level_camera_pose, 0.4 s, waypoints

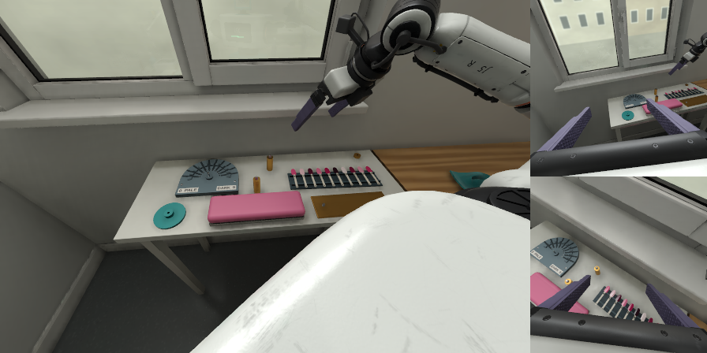R 143 236 472, -26 82 50, 86 -4 52, 128. L -347 103 -34, 5 32 94, 100 -2 -4, 128. Base. Head -40 45. Camera 469, 0 71 71, 100 0 0
R536559368474582550586496552128 L413526241505532594600498496128 B500500500 E500500

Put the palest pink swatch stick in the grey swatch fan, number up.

R573577367497592540600499508128 E501500
